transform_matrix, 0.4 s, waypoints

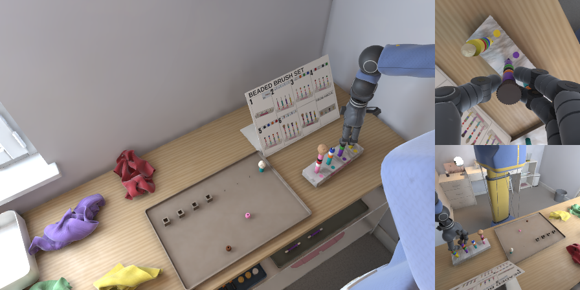R 537 -676 159, 1 1 -100, -65 76 0, 15, tips 0 -20 175, 15 17 176, -15 17 177. Base. Camera 133 215 1258, 50 -36 -79, -64 -77 -6
matrix: -0.760 -0.650 0.008 0.537 -0.650 0.760 0.006 -0.676 -0.010 -0.001 -1.000 0.159; gripper: 0.015; thumb: 0.000 -0.020 0.175; index: 0.015 0.017 0.176; middle: -0.015 0.017 0.177
base: 0.000 0.000 0.000

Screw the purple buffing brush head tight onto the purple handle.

matrix: -0.092 -0.996 0.007 0.537 -0.996 0.092 0.005 -0.675 -0.005 -0.006 -1.000 0.158; gripper: 0.020; thumb: 0.000 -0.021 0.176; index: 0.015 0.021 0.178; middle: -0.015 0.020 0.178
